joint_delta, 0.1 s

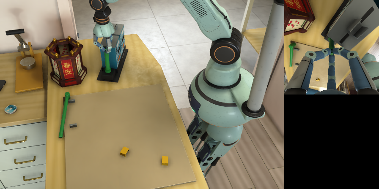R joints 28 29 93 2 54 162, 464 -249 179, -1 0 -100, -98 20 1, 7, tips 0 -10 146, 10 6 146, -11 6 146. Torso joints 316. Base. Camera 523 940 1046, -14 -70 -70, -98 19 1

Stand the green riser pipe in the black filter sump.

R500501499501502551505t500518489i473490481m524484480 B500500500
